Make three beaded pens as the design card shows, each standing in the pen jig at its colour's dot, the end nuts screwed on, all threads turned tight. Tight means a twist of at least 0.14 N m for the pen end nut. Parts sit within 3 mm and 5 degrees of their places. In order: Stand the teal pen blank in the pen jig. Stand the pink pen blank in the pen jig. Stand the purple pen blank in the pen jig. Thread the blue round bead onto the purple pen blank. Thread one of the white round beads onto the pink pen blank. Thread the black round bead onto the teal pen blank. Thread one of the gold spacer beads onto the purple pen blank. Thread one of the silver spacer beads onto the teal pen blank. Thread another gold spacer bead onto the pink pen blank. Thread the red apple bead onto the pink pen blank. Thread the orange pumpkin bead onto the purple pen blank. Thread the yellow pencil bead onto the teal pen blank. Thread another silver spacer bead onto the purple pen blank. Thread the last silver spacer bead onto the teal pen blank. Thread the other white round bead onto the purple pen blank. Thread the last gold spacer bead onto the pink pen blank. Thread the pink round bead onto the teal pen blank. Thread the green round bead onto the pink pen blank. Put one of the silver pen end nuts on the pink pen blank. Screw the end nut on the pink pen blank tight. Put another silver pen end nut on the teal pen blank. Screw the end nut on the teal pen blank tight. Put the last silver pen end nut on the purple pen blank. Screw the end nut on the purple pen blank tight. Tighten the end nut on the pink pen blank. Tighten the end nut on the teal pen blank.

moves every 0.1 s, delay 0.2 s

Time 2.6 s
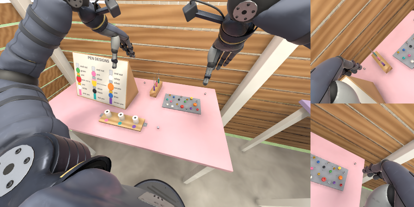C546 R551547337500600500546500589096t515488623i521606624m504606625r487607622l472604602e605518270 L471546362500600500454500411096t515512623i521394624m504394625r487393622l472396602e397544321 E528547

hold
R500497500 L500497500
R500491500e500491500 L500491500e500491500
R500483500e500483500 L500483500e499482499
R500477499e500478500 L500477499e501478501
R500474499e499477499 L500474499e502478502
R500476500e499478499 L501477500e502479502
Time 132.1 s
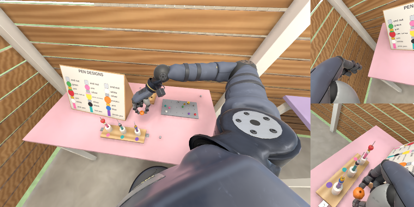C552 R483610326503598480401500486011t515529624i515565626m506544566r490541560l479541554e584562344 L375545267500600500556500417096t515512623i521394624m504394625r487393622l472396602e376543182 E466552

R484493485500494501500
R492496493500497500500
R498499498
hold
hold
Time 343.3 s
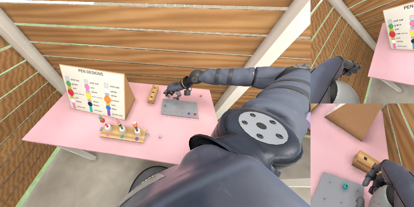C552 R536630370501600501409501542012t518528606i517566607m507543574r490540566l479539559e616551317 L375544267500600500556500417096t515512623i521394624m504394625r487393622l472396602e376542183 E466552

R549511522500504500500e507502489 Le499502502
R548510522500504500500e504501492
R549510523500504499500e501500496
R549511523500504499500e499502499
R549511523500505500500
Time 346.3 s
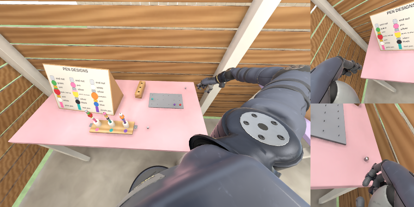C552 R596643398501600501418500558012t518528606i517566607m507543574r490540566l479539559e614553320 L375543267500600500556500417096t515512623i521394624m504394625r487393622l472396602e376542183 E466552

R484500488
R473500480
R463500474
R456501471
R454501470
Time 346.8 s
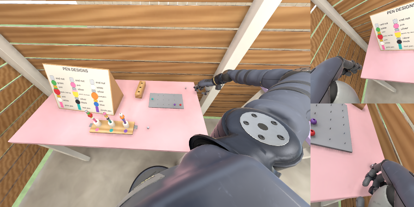C552 R587643392501600501419501558012t518528606i517566607m507543574r490540566l479539559e617552316 L375543267500600500556500417096t515512623i521394624m504394625r487393622l472396602e376542183 E466552

R454501469
R455501468
R454501468
R454501469
R455501470
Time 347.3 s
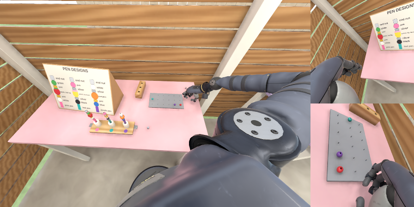C552 R563644376502600501418501558012t518528606i517566607m507543574r490540566l479539559e620549310 L375544267500600500556500417096t515512623i521394624m504394625r487393622l472396602e376542183 E466552

R457501471499501501500
R457501470
R456501470
R455501470
R455501470
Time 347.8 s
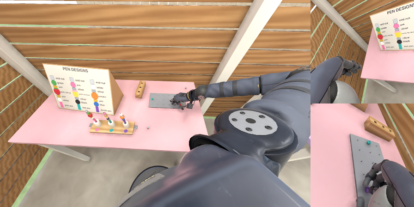C552 R537644358501600500419501558012t518528606i517566607m507543574r490540566l479539559e617551316 L375544267500600500556500417096t515512623i521394624m504394625r487393622l472396602e376542183 E466552

R454501469
R454501469e474515530
R455501469e467516532
R455500470e462518532
R456502470
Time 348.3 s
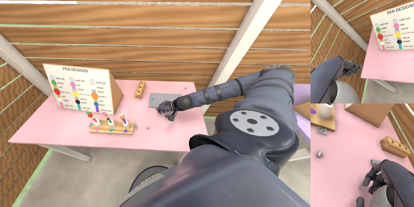C552 R515645343501600500419501558012t518528606i517566607m507543574r490540566l479539559e608557327 L375544267500600500556500417096t515512623i521394624m504394625r487393622l472396602e376542183 E466552

R459501472
R468501477
R478500485
R489500492
hold
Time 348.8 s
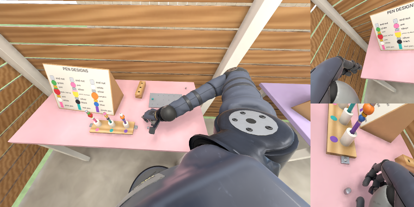C552 R494646328501600500419501559012t518528606i517566607m507543574r490540566l479539559e585570342 L375544267500600500556500417096t515512623i521394624m504394625r487393622l472396602e376542183 E466552

hold
R500500500
R500501500
R500508500
R500516499
R500518499e495508500
